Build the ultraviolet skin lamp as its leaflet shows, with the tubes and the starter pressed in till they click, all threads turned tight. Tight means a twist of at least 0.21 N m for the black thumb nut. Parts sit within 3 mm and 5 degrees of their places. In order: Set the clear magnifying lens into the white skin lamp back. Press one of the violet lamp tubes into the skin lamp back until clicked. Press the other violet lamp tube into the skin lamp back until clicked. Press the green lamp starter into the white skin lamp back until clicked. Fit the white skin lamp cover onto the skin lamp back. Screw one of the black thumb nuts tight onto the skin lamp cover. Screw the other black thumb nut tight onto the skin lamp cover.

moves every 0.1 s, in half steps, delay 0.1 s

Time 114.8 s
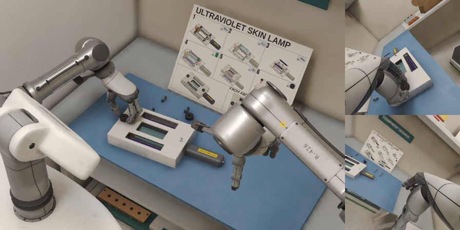C544 R546737456500600500560500580104t509490633i525612635m507613635r489613631e595706380 L469810569500600501409500541026t515470633i526428635m507428635r489455563e390765516

L500500497t500502500i500499500r500501504
Lm500499500r500501506
Lt500502501r500501506
Lr500500504
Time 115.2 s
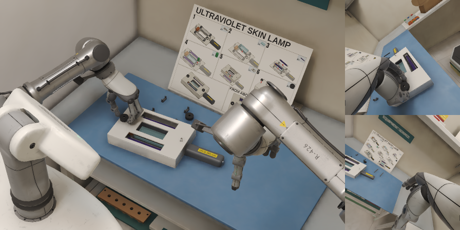C544 R546737456500600500560500580104t509490633i525612635m507613635r489613631e595706380 L469811569500600500409500540030t515472633i526426635m507426635r489456567e390765516

hold
L500498497500494500500r500500501
L499498496500472500500m500499501r500500501
L497498497500444500500
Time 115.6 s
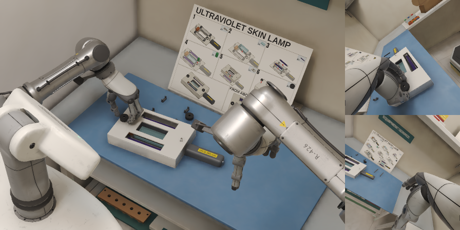C544 R546737456500600500560500580104t509490633i525612635m507613635r489613631e595706380 L469811569500600500408500539031t515473634i526426635m507426635r489456570e390765516

L496498496500414500500e457550455
L497498494500392500500
L500500494501380499500e489576431
L501498496501378499500
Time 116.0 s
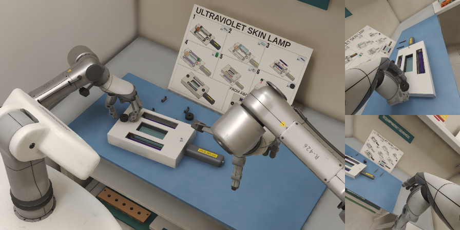C544 R546737456500600500560500580104t509490633i525612635m507613635r489613631e595706380 L468811568499600499401499484032t515473634i526426635m507425636r489456571e381774507

L501498496501380499500
L501500499503380500500
L501500499503378503500
L501498496503380503500
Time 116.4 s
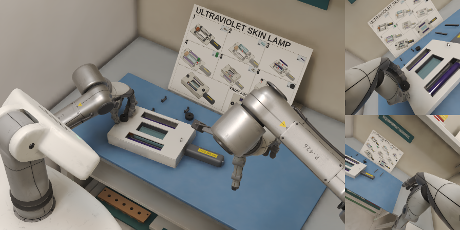C544 R546737456500600500560500580104t509490633i525612635m507613635r489613631e595706380 L468811568501600499448500414032t515473634i526426635m507425636r489456571e390789495

L503496494503400503500
L501498496501424504500
L500498497500456503500
L500498497500482503500
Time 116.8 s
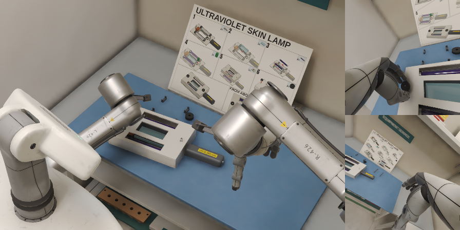C544 R546737456500600500560500580104t509490633i525612635m507613635r489613631e595706380 L468810568502600500518500402032t515473634i526426635m507425636r489456571e410794489

hold
hold
L501500499500502500500t500498500i500501500m500503500
L504500499500504500500t501494500i500505500m500506500
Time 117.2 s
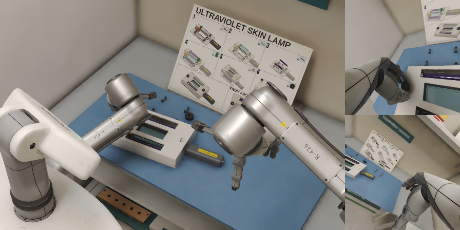C544 R546737456500600500560500580104t509490633i525612635m507613635r489613631e595706380 L468810568501600500526500403032t515473634i526426635m507425636r489456571e413794489

Lt501491500i500508500m500509500
L500498500500502500500i500510500m500506500
L499500499500502500500t500499500i499499500m500500499
L500500497500506500500t501487496i498506498m500507497r500500499
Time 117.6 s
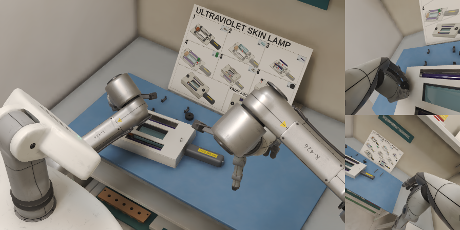C544 R546737456500600500560500580104t509490633i525612635m507613635r489613631e595706380 L469810568500600500524500403021t516468635i527430636m507431637r489456571e413793489

L500500497500520500500t503473490i497513495m499514494r500500497
L499498499500532500500t504465484i497520493m499519491
L499498499500540500500t504466485r500500497
L499498499500538500500t504466485i497520493m499518492r500500497
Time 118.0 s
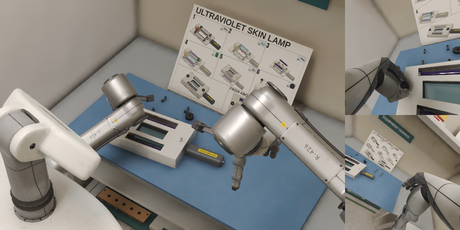C544 R546737456500600500560500580104t509490633i525612635m507613635r489613631e595706380 L469811568500600500511500401018t516465634i525430636m506432635r489456569e410794489

L499498499501526499500t504466485r500500497
Lt504466484m500518492r500499497
Lt503466484r500499497
Lt502473489i498515495m501514494r500499497
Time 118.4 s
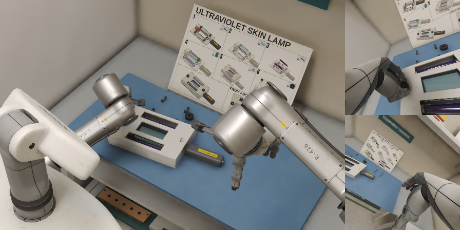C544 R546737456500600500560500580104t509490633i525612635m507613635r489613631e595706380 L469811568500600501492501400017t516465634i525431635m505432635r489456565e404794490

L501498499500502500500t502473489m500515494r500499497
L501498499500516500500t502469487i498517494m500516493
L500498497500530500500t503467486i497518494m500517493r500499498
L500498497499538499500t503465484i497518493m499518491r500499499
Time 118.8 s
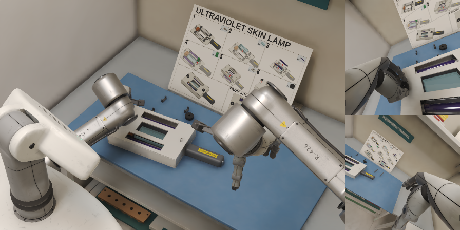C544 R546737456500600500560500580104t509490633i525612635m507613635r489613631e595706380 L469811568500600501488501401017t516465634i526432635m506432636r489455561e403794490

L500498497499540499500t503466484
L500498497500540500500t503466485m500518492
L500496500500540500500t503466485
L500496500499540499500t502466485e463480523
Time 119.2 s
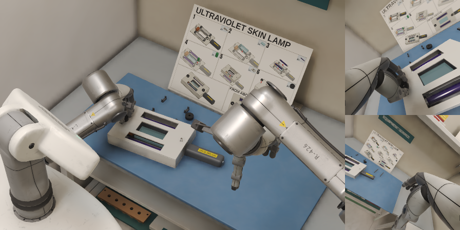C544 R546737456500600500560500580104t509490633i525612635m507613635r489613631e595706380 L469811568500600500461500408016t516465634i527433635m505432635r489454560e395792492

L501498499500540497500t503466484i496516494
L500498497501540499500t503466484
L500496497500540500500t503466484
L501496499499540499500t503466485
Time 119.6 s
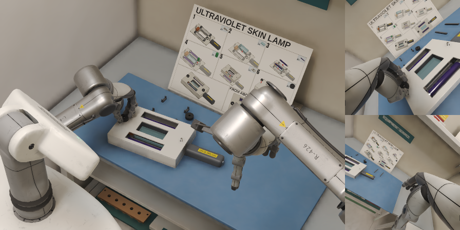C544 R546737456500600500560500580104t509490633i525612635m507613635r489613631e595706380 L469811568500600501436501423017t516465634i527433635m507432636r489454560e388788496

L503496497499538499500t502466485
L501496496499538499500t503465485
L501496496500540500500t503465484
L500496497500540500500t503466485
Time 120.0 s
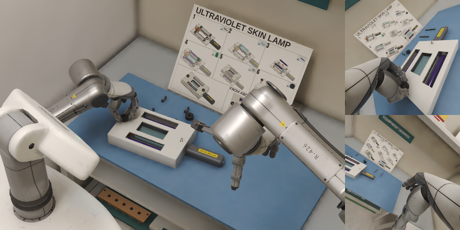C544 R546737456500600500560500580104t509490633i525612635m507613635r489613631e595706380 L469811568500600500417500444017t516465634i527433635m507432636r489454560e383783500

L500496497500540500500t503465485
L501496499499538499500t503465485
L503496497499538499500t503466485
L500496497500528500500t503465484
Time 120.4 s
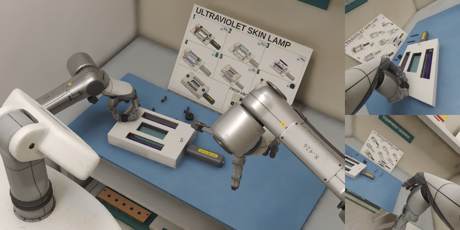C544 R546737456500600500560500580104t509490633i525612635m507613635r489613631e595706380 L469811568500600500405500470017t516466634i527433635m507432636r489454560e381777505

L500496497500518500500t503465484
L501496496500514500500t503465484
L500496497500498500500t503465484
Lt503465484
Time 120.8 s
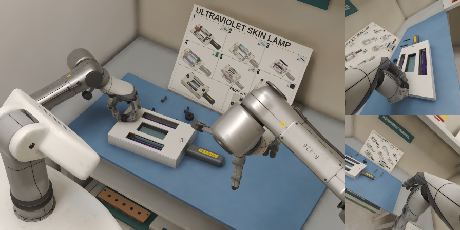C544 R546737456500600500560500580104t509490633i525612635m507613635r489613631e595706380 L469811568500600500401500486017t516466634i527433635m507432636r489454560e381773508

Lt503465484
Lt503465485
Lt503465485
L500496497500502500500t503465485
L500496497500516500500t503465485
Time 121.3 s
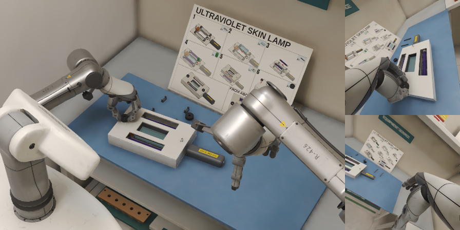C544 R546737456500600500560500580104t509490633i525612635m507613635r489613631e595706380 L469811568500600500402500483017t516465634i527433635m507432636r489454560e381774507

L500496497500534500500t503465484
L500496497500544500500t503465484
L500496497500544500500t503465485
L500496497500544500500t503465485
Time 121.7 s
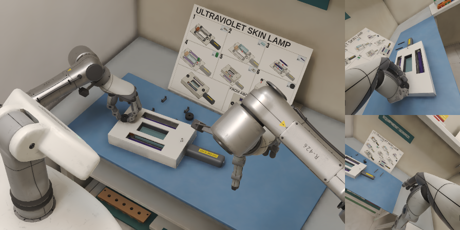C544 R546737456500600500560500580104t509490633i525612635m507613635r489613631e595706380 L469811568500600500400500503017t516465634i527433635m507432636r489454560e382770511

L500496497500544500500t503465485
L500496497500530500500t503465485i496517494
Lt503465485
Lt503465485
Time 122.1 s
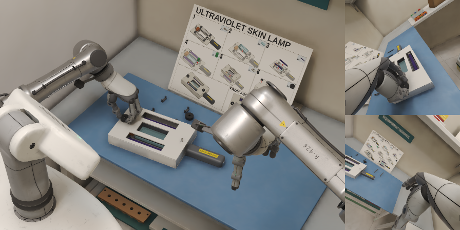C544 R546737456500600500560500580104t509490633i525612635m507613635r489613631e595706380 L469811568501600501404500530017t516465634i527433635m507432636r489454560e387766515

Lt503465484
Lt503465484
Lt503465484e520516494
Lt503465484e534530486
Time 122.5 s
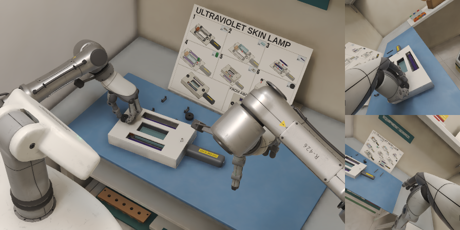C544 R546737456500600500560500580104t509490633i525612635m507613635r489613631e595706380 L469811568500600500405500531017t516465634i527433635m507432636r489454560e387766515

Lt502466484e541536481
Lt503466484e537526486
Lt503466484
Lt502466484
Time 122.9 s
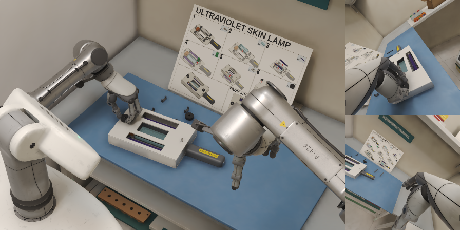C544 R546737456500600500560500580104t509490633i525612635m507613635r489613631e595706380 L469811568501600500405501531017t516465634i527433635m507432636r489454560e393772512

Lt503465484
Lt503466484
Lt503466484
Lt501480493i497510497m500510496
Lt500498500i500501500m500501500
Lt500501500i500499500m500499500
hold
Li500499500m500499500
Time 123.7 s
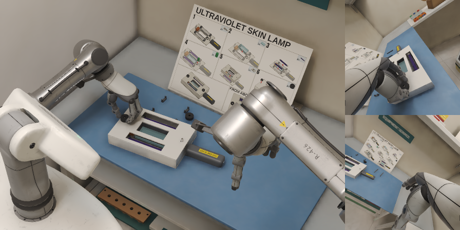C544 R546737456500600500560500580104t509490633i525612635m507613635r489613631e595706380 L469811568501600500405500531020t516468634i528432636m507431636r489454560e393772511

Lt500500499i500499500m500499500
Lt500503500i500495500m500496500
Lt499506500i499492500m500493499r500502505
Li499495500m500495499r500501506
Lt500503500i499499500m500499499r500501506
L499498496500488500500i499501500m500501500r500501506
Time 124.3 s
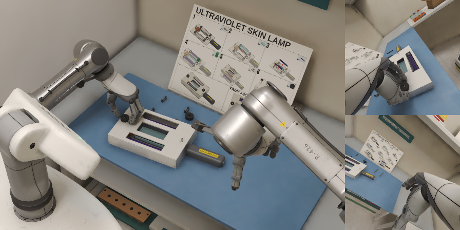C544 R546737456500600500560500580104t509490633i525612635m507613635r489613631e595706380 L469811568500600500405500531031t515472634i527425636m507425636r489455563e393772511

L499498496500464500500
L499498496499438501500r500501503
L496498496501412501500e483558446
L499498496503404500500
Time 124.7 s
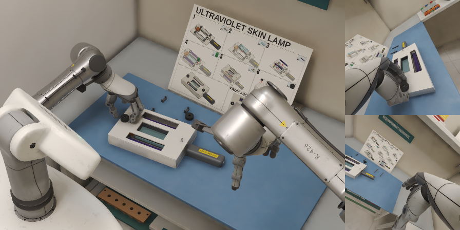C544 R546737456500600500560500580104t509490633i525612635m507613635r489613631e595706380 L469811568500600500400500508033t515474634i526425636m507425635r489456570e390777508

L501498496501416499500
L501498499501442499500
L500500497501472499500
L500500497501492501500
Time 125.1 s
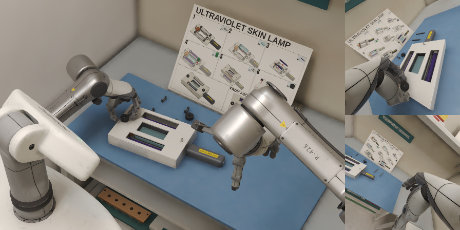C544 R546737456500600500560500580104t509490633i525612635m507613635r489613631e595706380 L469810568500600500412500452033t515474634i526425636m507425635r489457571e390787497

hold
hold
L499500496500502500500t500498500i500504500m500503500
Lt501494500i500507500m500507500
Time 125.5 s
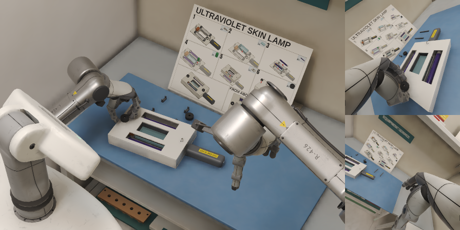C544 R546737456500600500560500580104t509490633i525612635m507613635r489613631e595706380 L469810568500600500414500449033t515474634i526425636m507425635r489457571e390788496

L499500496500502500500t501491501i500510500m500509500
L497498497500504500500t502490501i500500499m500500499
Lt500496498i499504498m500504498
L497498497500506500500t501484493i498511496m500511495r500500497
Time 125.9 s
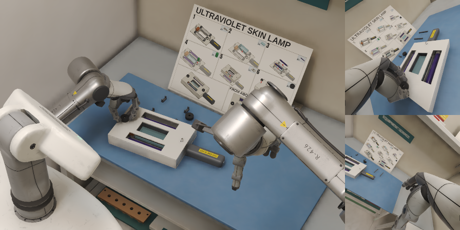C544 R546737456500600500560500580104t509490633i525612635m507613635r489613631e595706380 L469811568500600500413500451021t516467635i526430636m507429636r489457571e390788496

L500498497500518500500t502473488i497519494m499518493
L499498499500532500500t503471487i497519493m499518492r500500497
L497496497500540500500t503469487i497519494m499518493r500500497
L497496497500540500500t503469487m500517493r500500497
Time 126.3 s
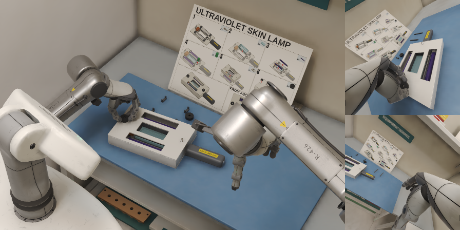C544 R546737456500600500560500580104t509490633i525612635m507613635r489613631e595706380 L469811568499600500408500462017t516465633i526432635m506431635r489457568e389786499

L499496499500526500500t503470487r500499497
Lt503470487i496517494r500499497
Lt503469486r500499497
Lt502469486r500499497
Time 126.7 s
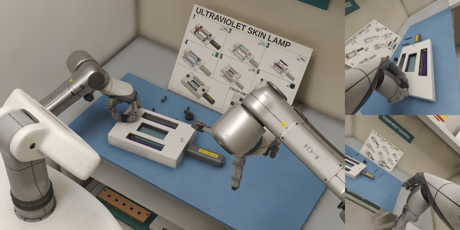C544 R546737456500600500560500580104t509490633i525612635m507613635r489613631e595706380 L469811568499600500402500480016t516465633i527434635m505431635r489456564e387782502

L499496496500504500500t502469486
L499496496500520500500t502470486r500499499
L500496497500540500500t502470486r500499499
L499496499500550500500t502470486r500499499
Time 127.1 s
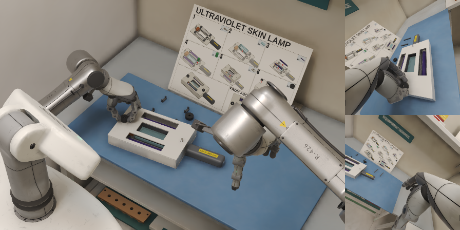C544 R546737456500600500560500580104t509490633i525612635m507613635r489613631e595706380 L469811567500600500401500485016t516465633i526433635m505431635r489455561e387781503

L499496499500552500500t502470486
L500496497500552500500t502470487
L500496497499548501500t502470487
L500496497499532501500t502469487
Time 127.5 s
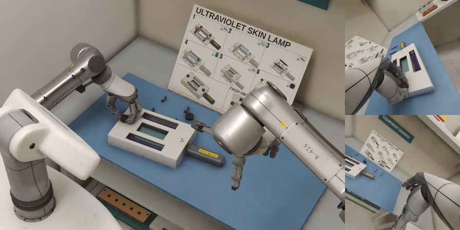C544 R546737456500600500560500580104t509490633i525612635m507613635r489613631e595706380 L469811568500600501402500521016t516465633i526433635m505431635r489454560e390774510

Lt501469487
L499496496500502500500t501469487
Lt501469487
Lt501476491i498513495m501513495
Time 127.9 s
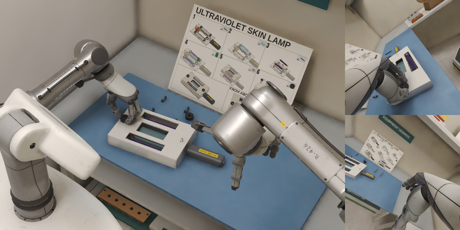C544 R546737456500600500560500580104t509490633i525612635m507613635r489613631e595706380 L469811568500600500406500534017t516465633i526433635m505432635r489454560e392771512

Lt500492498i499504499m500504499
Lt500501500i500499500m500499500
hold
Li500499500
Lt500500499i500499500m500500499
Lt500502500i500497500m500498500
Lt499505500i500494500m501494500r500501503
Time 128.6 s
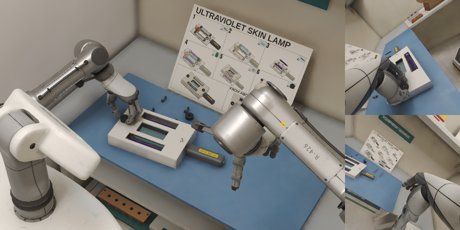C544 R546737456500600500560500580104t509490633i525612635m507613635r489613631e595706380 L469811568500600500406500535022t516468633i526431636m505429635r489454560e392771512

Lt499505501m501494500r500501506
Li499497500m501497500r500501506
L500498497500496500500m501501500r500501506
L500498497500478500500m501502500r500501505e497518486
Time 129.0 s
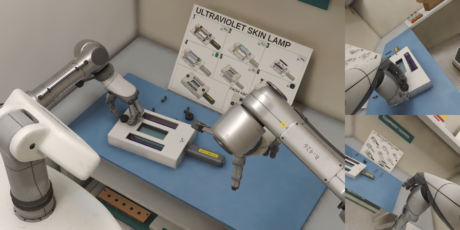C544 R546737456500600500560500580104t509490633i525612635m507613635r489613631e595706380 L469811567500600500406500535033t515473634i526426636m506423635r489455565e392771512

L499498499500454500500r500501504
L497498497500428500500
L499496496501410499500e480558444
L499498496503400500500
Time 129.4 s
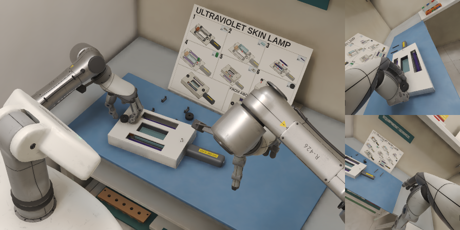C544 R546737456500600500560500580104t509490633i525612635m507613635r489613631e595706380 L468811568499600499400499505032t515474634i525426636m507425635r489456571e388777507

L501498496503402500500
L503498497503416500500e533550449
L501498499503436500500
L500498497503464500500
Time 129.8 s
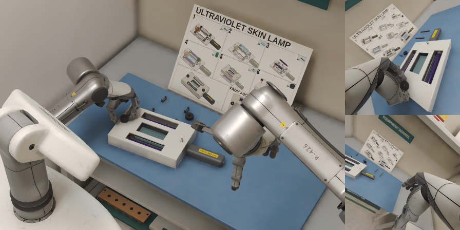C544 R546737456500600500560500580104t509490633i525612635m507613635r489613631e595706380 L468810567500600500419500442032t515474634i525425636m507425635r489456571e390789495

hold
L500500497500498500500
hold
Lt500499500i500502500m500502500
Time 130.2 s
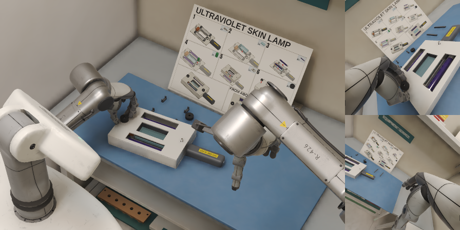C544 R546737456500600500560500580104t509490633i525612635m507613635r489613631e595706380 L469810567500600500429500429032t515474634i525425636m507425635r489456571e393792492

L500498497t501495500i500506500m500505500
L500500494501502501500t501492500i500509500m500508500
L500500494501504501500t502490500i500506500m500510500
Lt500498499i500503499m500502499
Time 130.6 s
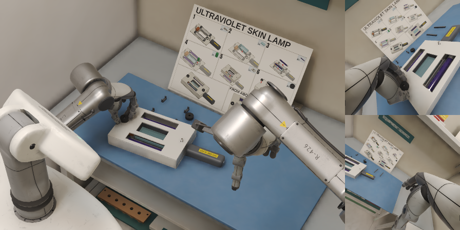C544 R546737456500600500560500580104t509490633i525612635m507613635r489613631e595706380 L469811567500600500429500430024t515469634i526429636m507429636r489456571e393792492

Lt501488496i499508497m500506496r500500498
L499500496499506499500t502475490i498514495m499513493r500500497
L499498496499520499500t503469486i497518493m499517492r500500497
L499498496500534500500t503470487r500500497
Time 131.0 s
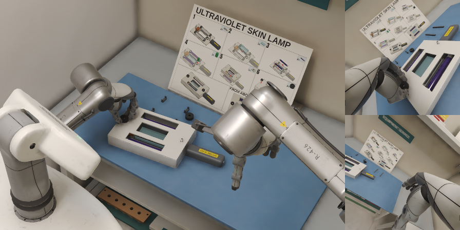C544 R546737456500600500560500580104t509490633i525612635m507613635r489613631e595706380 L469811567500600501427500431019t516466633i526431636m507430635r489456569e392791492

L499498496500540500500t503469487i497520493m500517493r500500497
L500496497500538500500t503469487r500500497
L500496497500524500500t503470487r500499497
Lt503469487r500499497
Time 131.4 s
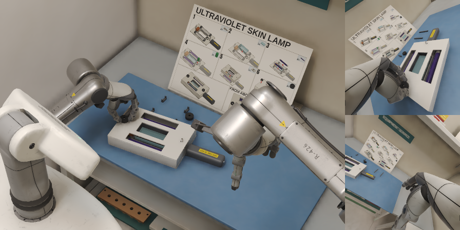C544 R546737456500600500560500580104t509490633i525612635m507613635r489613631e595706380 L469811567500600501412500452017t516465633i527432635m506432635r489456565e388787497

Lt503469486r500499497
L501496496499502499500t503469486
Lt502469486r500499498
Lt502470487
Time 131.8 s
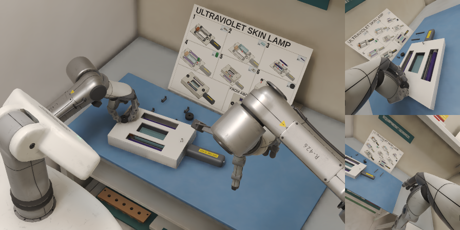C544 R546737456500600500560500580104t509490633i525612635m507613635r489613631e595706380 L469811567500600501411500455016t516465633i527432635m506432635r489455562e387786497

L501496496500504500500t502470487r500499499
L501496496500524500500t502470487
L501496496499544501500t502469487
L500496497500554500500t502469487
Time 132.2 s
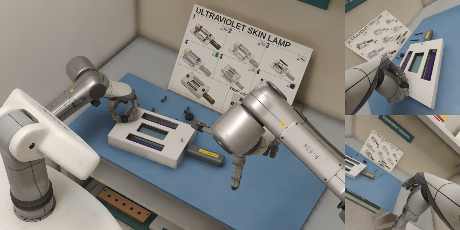C544 R546737456500600500560500580104t509490633i525612635m507613635r489613631e595706380 L469811567500600500408500461016t516465633i527432635m506432635r489454560e387785499

L500496497500552500500t502469487
L500496497500534500500t502469486
Lt502469487
L500496494500504500500t502469487m500514494
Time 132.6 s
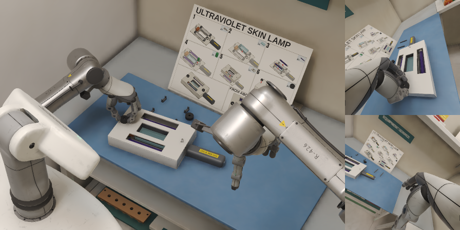C544 R546737457500600500560500580104t509490633i525612635m507613635r489613631e595706380 L469811567500600500400500493016t516465633i527432635m506433635r489454560e386779505

Lt502469487
L500496494500504500500t502469486
L499496496500516500500t502469486
L500496497500530500500t502469486
